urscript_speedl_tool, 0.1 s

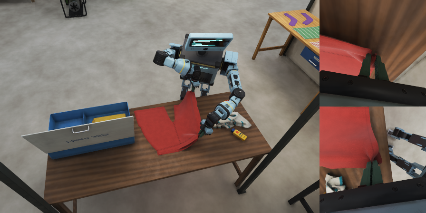R 325 1299 1335, 1 100 -1, -25 1 97, 2. L 349 1372 917, -32 95 -7, 24 1 -97, 12. Base. Camera 1488, 2 75 66, 100 -3 0

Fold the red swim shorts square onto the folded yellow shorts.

speedl(in_tool([0.092, -0.003, -0.081, 0.00, 0.00, 0.00]), a=5) # right
rq_move(252) # right
speedl(in_tool([-0.054, -0.002, -0.025, 0.00, 0.00, 0.00]), a=5) # left
rq_move(240) # left
set_base([0.000, 0.000, 0.00])
